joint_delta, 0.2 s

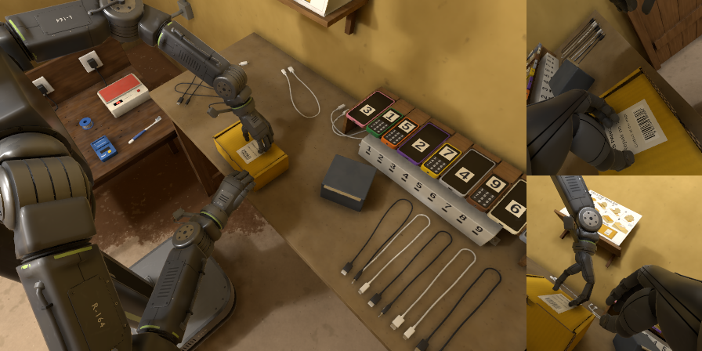R joints -37 55 -16 131 99 26 -57, 371 -204 993, 66 32 -68, 69 11 72, 14, tips 13 26 105, 17 53 106, 3 53 105, -11 53 102, -23 54 92. L joints 85 3 -119 71 106 -35 -22, 496 -95 935, -2 17 -98, -13 98 17, 42, tips 13 -12 105, 18 -66 105, 4 -66 105, -10 -67 102, -23 -68 92. Torso joints 849. Base. Camera 193 -600 1668, 29 46 -84, 76 -64 -9

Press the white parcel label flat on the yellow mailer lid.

R501501501499502500500501t500500500i500499500m500500500r500500500l500500500 L501500502499500497500501t500500500i500499500m500499500r500499500 B500500500
